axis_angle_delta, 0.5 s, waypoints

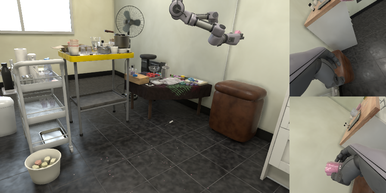R 439 -23 974, 40 91 10, 92 -39 -7, 32, tips 15 23 124, 23 70 125, 5 70 125, -12 43 55, -28 40 51. L 366 257 884, -19 9 -98, -86 47 21, 34, tips 15 -22 125, 23 -72 125, 5 -71 125, -11 -40 66, -27 -38 60. Base. Camera -29 -1548 1009, -11 93 -34, 99 13 4

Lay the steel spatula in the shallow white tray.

right position: 0.0 0.0 0.0; gripper: 1.7; thumb: 0.5 3.9 -1.6; index: -0.1 -1.9 -0.6; middle: 0.0 -1.8 -0.7; ring: 0.0 0.0 0.0; little: 0.0 0.0 0.0
left position: -5.5 0.1 -4.5; rotation: -0.10 0.44 0.89 34.9; gripper: 3.4; thumb: 0.0 0.0 0.0; index: 0.0 0.0 0.0; middle: 0.0 0.0 0.0; ring: 0.0 0.0 -0.1; little: 0.0 0.0 0.0
base: 0.0 0.0 0.0
